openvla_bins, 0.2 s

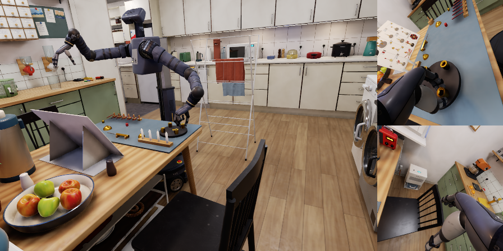R -866 -429 1539, 7 93 36, -84 25 -48, 96, tips 15 -12 123, 21 106 124, 4 106 125, -13 107 122, -28 104 102. L -38 -6 1352, 7 94 35, 100 -8 2, 18, tips 14 -28 124, 24 -62 126, 6 -61 125, -10 -42 57, -22 -41 51. Base. Camera 1270, -7 -93 -35

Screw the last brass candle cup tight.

128 128 128 128 128 128 255 128 128 128 128 128 128 128 128 128 128 128 128 128 128 128 128 128 128 128 121 125 46 127 135 130 129 121 130 128 123 130 129 128 128 128 128 128 128 128 128
